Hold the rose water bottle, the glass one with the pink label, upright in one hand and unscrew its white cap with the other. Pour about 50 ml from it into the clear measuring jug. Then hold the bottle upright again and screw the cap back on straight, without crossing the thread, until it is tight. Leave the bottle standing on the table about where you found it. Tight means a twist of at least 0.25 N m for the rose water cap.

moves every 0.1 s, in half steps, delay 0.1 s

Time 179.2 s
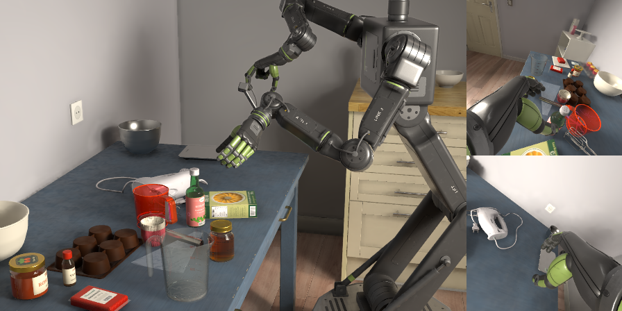C518 R522608785480598506407479530060t515509624i524584625m506584625r490540566l478539560e555541847 L491637689425565491491503600082t515501624i521405625m504405625r488404622l472406607e588638690

hold
hold
hold
hold
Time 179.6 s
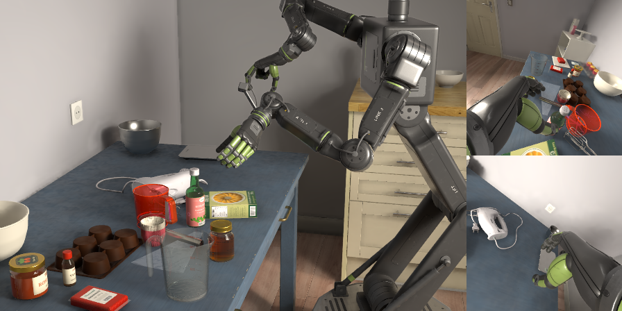C518 R522608785480598506407479530060t515509624i524584625m506584625r490540566l478539560e555541847 L491637689425565491491503600082t515501624i521405625m504405625r488404622l472406607e588638690

hold
hold
hold
hold
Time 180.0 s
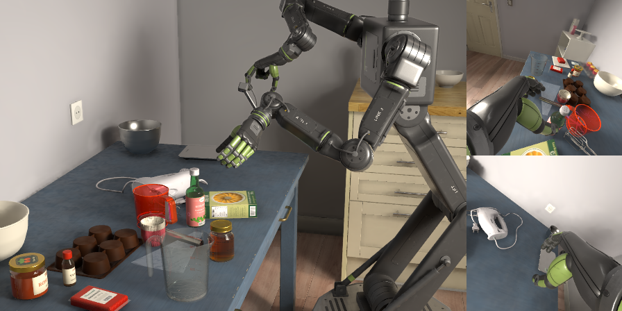C518 R522608785480598506407479530060t515509624i524584625m506584625r490540566l478539560e555541847 L491637689425565491491503600082t515501624i521405625m504405625r488404622l472406607e588638690

hold
hold
hold
hold
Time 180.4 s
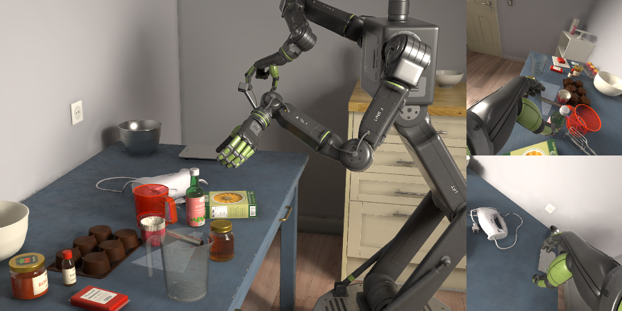C518 R522608785480598506407479530060t515509624i524584625m506584625r490540566l478539560e555541847 L491637689425565491491503600082t515501624i521405625m504405625r488404622l472406607e588638690

hold
hold
hold
hold
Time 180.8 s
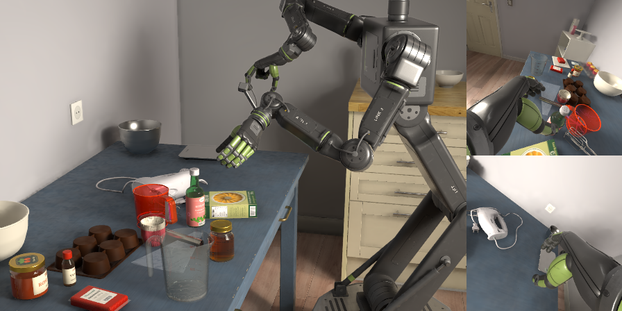C518 R522608785480598506407479530060t515509624i524584625m506584625r490540566l478539560e555541847 L491637689425565491491503600082t515501624i521405626m504405625r488404622l472406607e588638690

hold
hold
hold
hold
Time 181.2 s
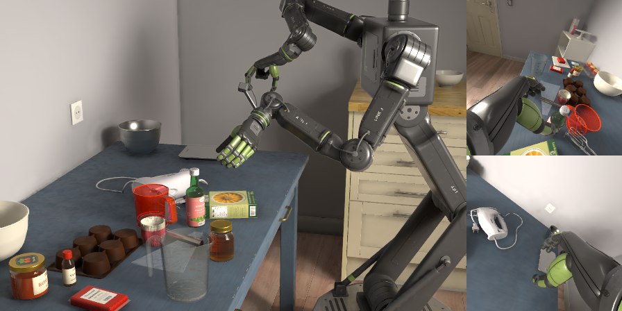C518 R522608785480598506407479530060t515509624i524584625m506584625r490540566l478539560e555541847 L491637689425565491491503600082t515501624i521405625m504405625r488404622l472406607e588638690

hold
hold
hold
hold
